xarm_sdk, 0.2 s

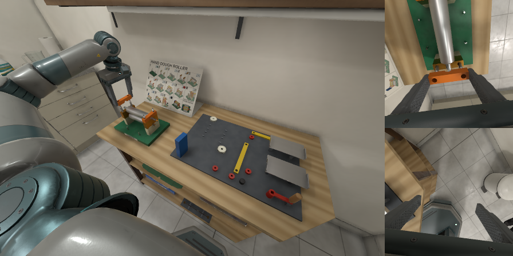R 405 -444 185, 0 0 -100, -69 -72 0, 128. L 471 655 181, 0 20 -98, -100 0 0, 87. Base. Head 29 44. Camera 125 40 546, 63 35 -70, 49 -87 0
right.set_servo_cartesian([405.0, -444.3, 184.8, 180.0, 0.2, -43.8])
right.set_gripper_position(850)
left.set_servo_cartesian([471.3, 655.2, 180.8, 180.0, 11.5, -90.0])
left.set_gripper_position(580)
base.move(0.0, 0.0, 0.0)
head.move(29.0, 44.1)

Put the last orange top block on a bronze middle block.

right.set_servo_cartesian([404.9, -444.2, 184.9, 180.0, 0.2, -43.8])
left.set_servo_cartesian([471.5, 655.2, 170.2, 180.2, 11.1, -90.0])
left.set_gripper_position(513)
base.move(-0.1, 0.1, 0.0)
